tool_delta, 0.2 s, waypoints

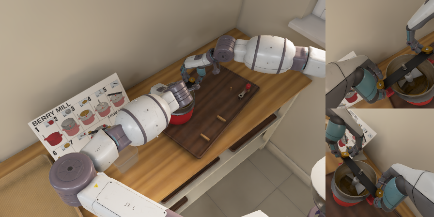R 123 969 841, -1 100 1, -91 -2 41, 31, tips 22 32 153, 33 84 155, 9 84 155. L -23 968 688, -2 100 3, 65 4 -76, 32, tips 22 -32 153, 34 -84 154, 9 -84 154. Base. Camera 1146, -2 82 57, 100 2 0

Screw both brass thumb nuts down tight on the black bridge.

R499500500498502469499t500500500i500500500m500501500 L501500500500498483499t499499500i500501500m500500500 B500500500
